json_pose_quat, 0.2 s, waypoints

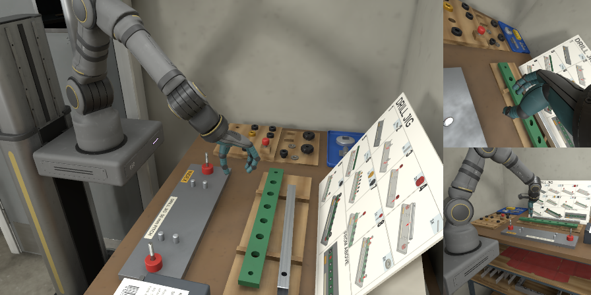R 501 -110 95, 0 0 -100, 88 47 0, 39, tips 12 13 105, 20 64 105, 5 65 105. Base. Camera 666 -793 534, -25 84 -48, 96 26 -4
{"arm": {"position": [0.501, -0.110, 0.095], "rotation": [0.002, -0.516, -0.856, -0.001], "gripper": 0.039, "thumb": [0.012, 0.013, 0.105], "index": [0.020, 0.064, 0.105], "middle": [0.005, 0.065, 0.105]}, "base": [0.000, 0.000, 0.000]}

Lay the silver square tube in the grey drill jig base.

{"arm": {"position": [0.560, -0.161, 0.099], "rotation": [-0.003, -0.593, -0.805, -0.001]}}
